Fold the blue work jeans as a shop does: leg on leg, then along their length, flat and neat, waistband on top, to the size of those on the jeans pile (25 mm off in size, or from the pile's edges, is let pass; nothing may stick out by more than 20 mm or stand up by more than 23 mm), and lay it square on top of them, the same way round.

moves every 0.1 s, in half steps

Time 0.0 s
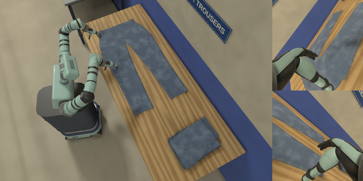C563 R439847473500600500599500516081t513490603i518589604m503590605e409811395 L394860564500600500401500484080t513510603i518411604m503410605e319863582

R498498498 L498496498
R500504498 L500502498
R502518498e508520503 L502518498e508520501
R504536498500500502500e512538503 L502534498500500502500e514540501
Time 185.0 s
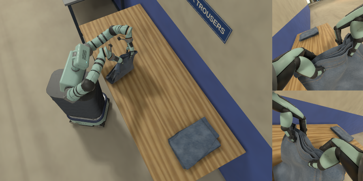C563 R458850492508592538589510456009t515521606i518543606m504543606e407809416 L472850509467593481430490571013t516469603i518432608m508454608e435853579

R488464477498488496500 L480466482496486496500
R489466473498486496500e505510466 L480466482496486496500
R487466471499486494500e512518461 L480466480496486496500
R489466469497486494500 L478468476496486496500
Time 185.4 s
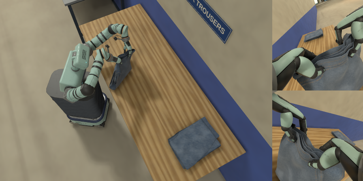C563 R456843487508592537594505465009t515521606i518543606m504542606e407811408 L469843505473593475422494563013t516469603i518432608m508454608e434849579

R489466469496484496500 L478470476496484496500
R487468469498484496500 L476470476494484495500
R487470465499484494500 L474470475494484495500
R488472463499484494500 L475474473496484496500
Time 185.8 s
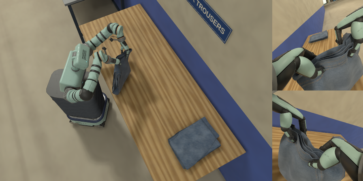C563 R454837479508593536597501477009t515521606i518543606m504542606e405812400 L464838499480593469415499553013t516469603i518432608m508454608e433845578

R488476463498484496500 L477476470496484496500
R488476463498484496500 L477478470498484496500
R488476461500484496500 L475478469498484496500
R488478459500484496500 L475478467498484496500
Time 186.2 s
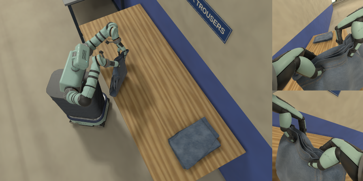C563 R452834471506593537599497489009t516521606i518543606m504542606e403815390 L460834492487593466409503542013t516469603i518432608m508453608e432839576

R488478459500484496500i497481490 L476480463498484496500
R490478459500484496500 L478482464499486494500
R490480459500484496500 L478482464498486496500
R490482459500486496500 L478484464498486496500
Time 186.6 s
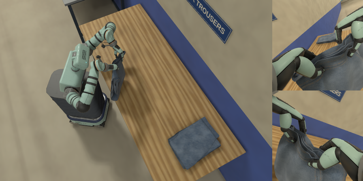C563 R450830462505592538600494501008t516521606i519543606m504542606e401820381 L456830484494593464405506531013t516469603i518432608m508453608e432833570

R490482459500486496500i497481491 L479484464498486496500
R492484461500486496500 L479486464498486496500
R492486463500486496500 L479488466498486496500
R492486463498486496500 L481488468498486496500
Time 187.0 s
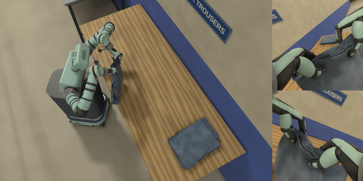C563 R449828453504592538599491512008t516521606i518543606m504542606e397824374 L452828476501593463403509521013t516469603i518432608m508453608e431827563

R493488465498488498500i498480490 L483490468498488496500e503486466
R493488469500490498500 L483492470498490498500
R495490471500490498500 L484494474498490498500
R493492473500490498500 L486494477498492498500
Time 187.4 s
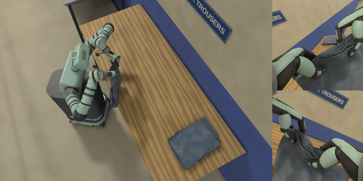C563 R448827446502592539597489520008t516521606i517543606m504542606e395828369 L450827469506592462401511513013t516469603i518432608m508453608e431822556

R494494477500492498500 L486494480498492498500
R495492487 L491496489
hold
hold
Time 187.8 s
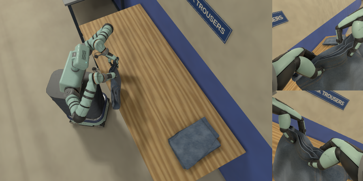C563 R448827443502592539597488523008t517521606i517543606m504542606e393830367 L449827466507592462401512510013t516469603i518432608m508453608e430820553

hold
hold
hold
R494494501 L496496504
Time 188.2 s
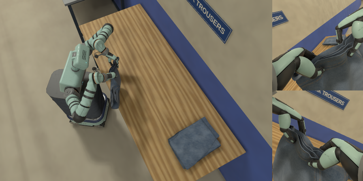C563 R448827444502592539597488523008t517521606i517543606m504542606e393830367 L449827466507592462401512510013t516469603i518432608m508453608e430820553

hold
hold
hold
hold
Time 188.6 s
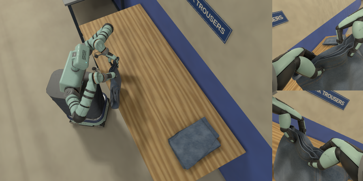C563 R448827444502592539597488523008t517521606i517543606m504542606e393830367 L449827467507592462401512510013t516469603i518432608m508453608e430820554

hold
hold
hold
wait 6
B501497501
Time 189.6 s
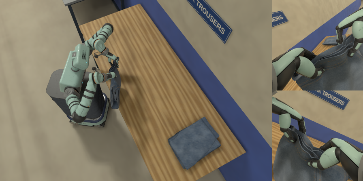C563 R448827444502592539597488523008t517521606i517543606m504542606e393830367 L449827467507592462401512510013t516469603i518432608m508453608e430820554

B502493503
L498496500 B504488505
B506483506
B507479508
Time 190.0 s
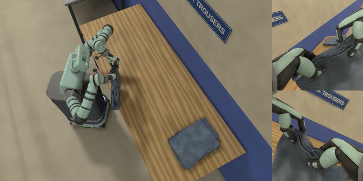C563 R450827440501592539596488524008t517521606i517543606m504542606e396830363 L450827463508592462401512508013t516469603i518432608m508453608e430820550

B508474511
B510470513
B512466514
B513461515
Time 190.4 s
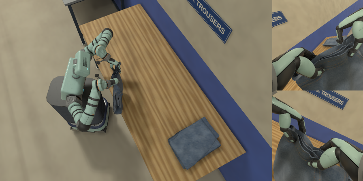C563 R454827430500592539595488528008t517521606i517543606m504542606e403830351 L454827453509592462401512504013t516469603i518432608m508453608e430820540

B514457517
B516454519
B517451520
B518448521
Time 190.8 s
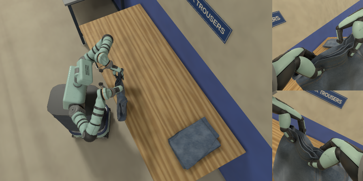C563 R462827415497592539593488534008t517521606i517543606m504541606e415830335 L461827438512592463401512498013t516469603i518432608m508453608e431820524

B520445522
B521442523
B521439525
B522437526
